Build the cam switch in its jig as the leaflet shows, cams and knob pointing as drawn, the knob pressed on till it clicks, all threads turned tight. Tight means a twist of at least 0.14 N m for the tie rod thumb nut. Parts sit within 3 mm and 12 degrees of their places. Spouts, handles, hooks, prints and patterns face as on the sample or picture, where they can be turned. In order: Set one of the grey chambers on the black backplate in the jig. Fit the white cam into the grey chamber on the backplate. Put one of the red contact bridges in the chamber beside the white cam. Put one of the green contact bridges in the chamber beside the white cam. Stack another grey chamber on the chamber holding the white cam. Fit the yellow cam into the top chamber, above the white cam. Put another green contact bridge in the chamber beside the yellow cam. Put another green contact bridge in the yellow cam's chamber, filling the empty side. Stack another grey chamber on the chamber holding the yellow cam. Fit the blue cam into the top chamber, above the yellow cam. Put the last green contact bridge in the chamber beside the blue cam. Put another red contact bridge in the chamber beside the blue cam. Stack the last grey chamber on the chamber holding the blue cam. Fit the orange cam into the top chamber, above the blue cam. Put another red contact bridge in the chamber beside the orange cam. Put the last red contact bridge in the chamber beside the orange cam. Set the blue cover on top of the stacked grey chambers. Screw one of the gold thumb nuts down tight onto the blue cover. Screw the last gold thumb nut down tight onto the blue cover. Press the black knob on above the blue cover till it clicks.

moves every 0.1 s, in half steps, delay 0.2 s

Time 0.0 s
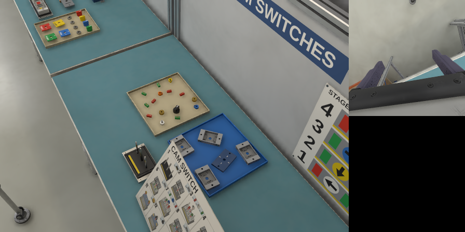C551 R370720360500600500479500598110e291704347

hold
B502499500
B506495501
B512490503
B518484504
B524480506
B529475507
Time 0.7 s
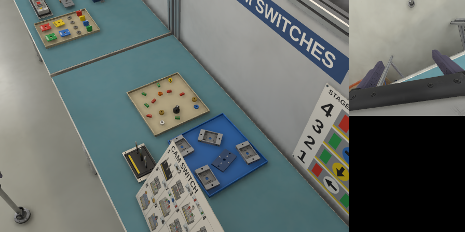C551 R374720359501600500479500598110e294704346

B534471508
B538467508
B542464509
B546462511
B548460512
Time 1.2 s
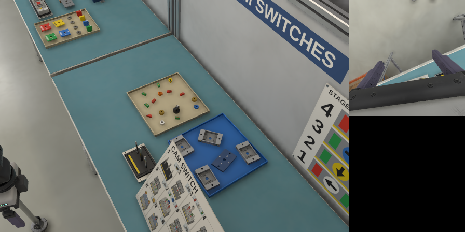C551 R396720352501600500476500597110e314704338

B550458512
B551456511
B552456511
B552456512
B551457512
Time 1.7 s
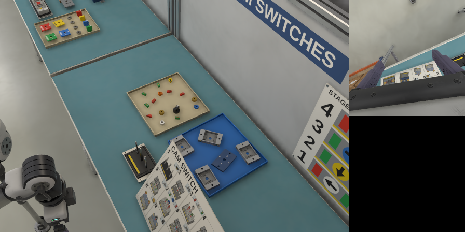C551 R428720343501600500472500596110e347704325

B549459511
B547461510
B544463510
B540466510
B536470509
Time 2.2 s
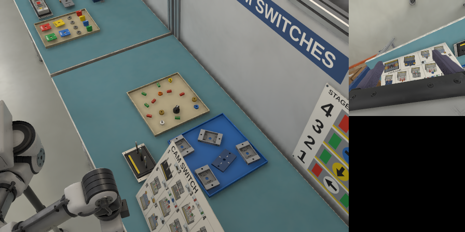C551 R462720335500600500468500595110e381704314

B531474507
B526478506
B521482505
B515487503
B509492502
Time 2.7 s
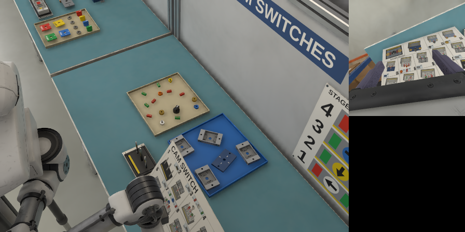C551 R482720331500600500466500594110e405704307

hold
hold
hold
hold
hold
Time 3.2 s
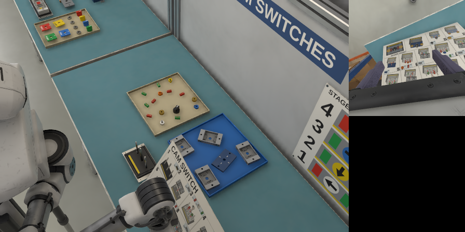C551 R488720330500600500465500594110e411704305

R527482502495500491500e499466513
R556460505490500481500e515450521
R582438511487498473500e541462521
R597426515485498468500e569488516
R603414521486500464500e581494519
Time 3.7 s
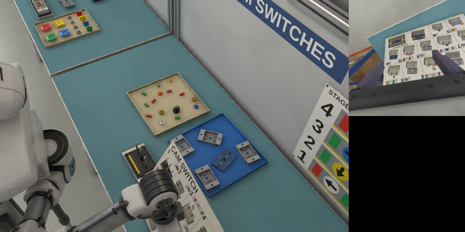C551 R495715331509599496465507594110e412699308

R603406528488502461500e582492526
R602398536491502458500e582490532
R602392542493502458500e588492539
R593390547496504460500e587490545
R587392552500506461500e576484552
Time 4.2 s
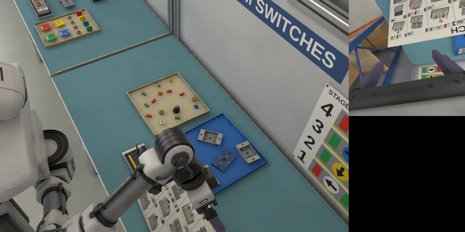C551 R522691338541590486472527592110e432695314

R581392556505506461500e566478556
R582388560507506460500e563472564
R579392568512508464500
R576402575517510468500
R575416588521512474500
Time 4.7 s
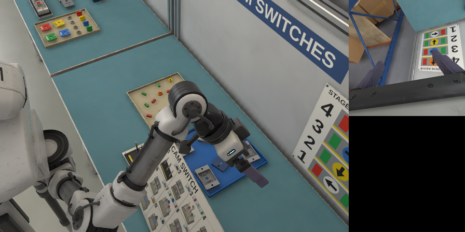C551 R544662353568572486487531594110e452690329

R576434601523512479500e558470603
R573464615521510489500e559480612
R567492625520506497500e559490618
R551512632517504505500e547494615
R539528636513502510500
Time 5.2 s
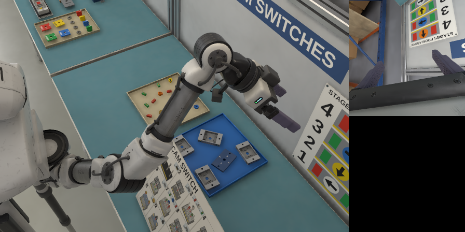C551 R561646375578562491499515599110e467681354

R524540636510500513500
R514546634507498514500
R504554633509498514500
R498566626512498518500
R495592601521502523500
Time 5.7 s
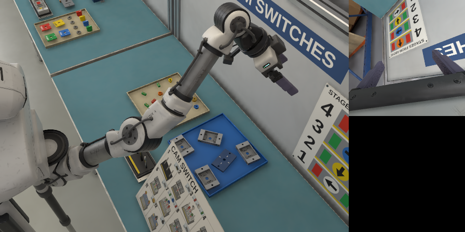C551 R570654413571571499499503600110e476680382

R495618573527506530500e537556504
R495636550523510535500e537564489
R491640539518508537500e534564490
R482640540511506539500e531568497
R476638540504504538500e528570505
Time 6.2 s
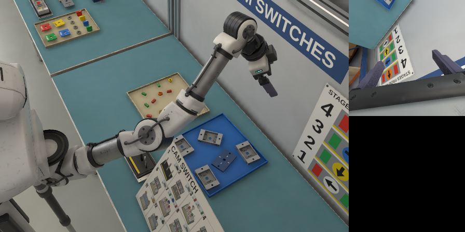C551 R569683435551585510506485599110e483691390

R469634541501504537500e524568510
R462632541499502536500e519556505
R457624539495500535500e510536497
R454614536493498534500e505518498
R459592529493498528500e503508499
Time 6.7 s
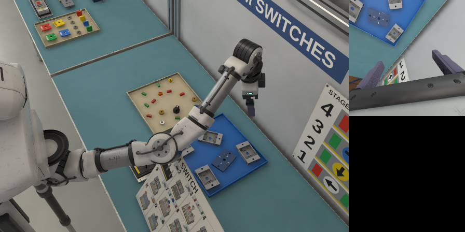C551 R562718446521597510514486598110e490709391

R468564522496498520500e501502498
R483532510498498510500e500498500
R495510502
R500500500
hold
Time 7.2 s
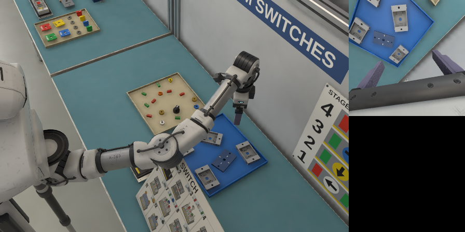C551 R554736452503600506515494599110e491711390

R500496500
R501476503500500496500
R500452506500502489500
R500428511500502485500
R499412513498502482500
R499400514498502478500e478440517
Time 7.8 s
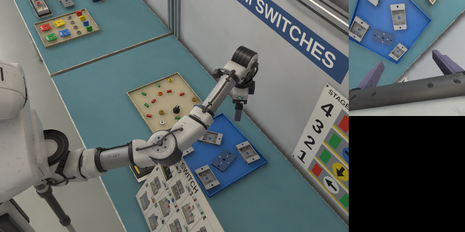C551 R554730453508600506515493599110e490709391

R499392514499502476500e473436519
R497392514498504478500e470440527
R495396513500504478500e473444530
R495396513500502478500e469446531
R494394510500502478500e465446535
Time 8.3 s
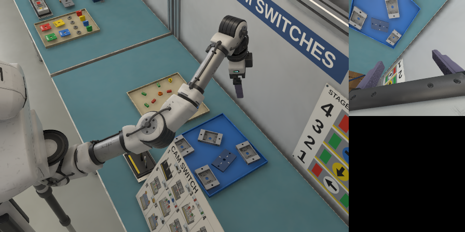C551 R553703456527596504516491598110e484694396

R489394511500504478500e463452539
R487398510500504478500e468468548
R486406507501504481500e476482555
R487416506500504485500e471486564
R488434504501504487500e473488558
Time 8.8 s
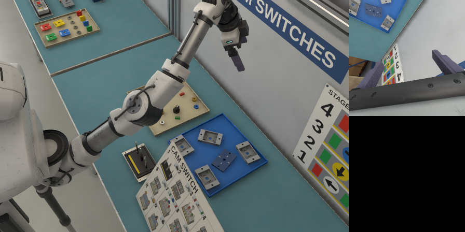C551 R550675459545589504516487598110e475682406

R490458503e477492542
R494474500500502496500e485496528
R496478500500502496500e485494526
R493474502500502494500e479494531
R493476502e472492532
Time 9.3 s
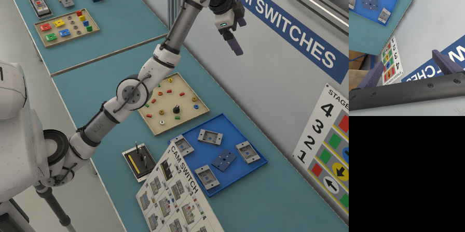C551 R547662459551586504518485597110e469678419

R492480499500502496500e477492530
R493488497e484498524
R493490497501504498500e492502514
R494492500e497500507
R494492500e499500504
